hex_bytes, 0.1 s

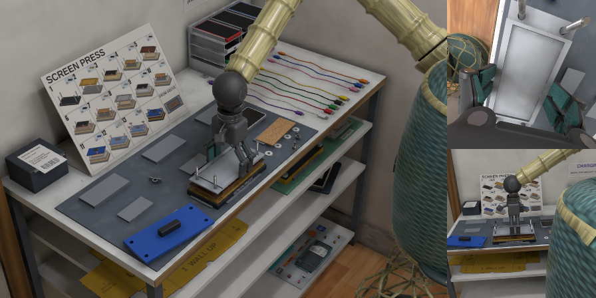R 12 1045 1356, 0 100 0, -79 0 61, 95. Base. Camera 1107, 0 59 81, 100 0 0

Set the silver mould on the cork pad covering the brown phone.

8047FE8077FE808802105800800800
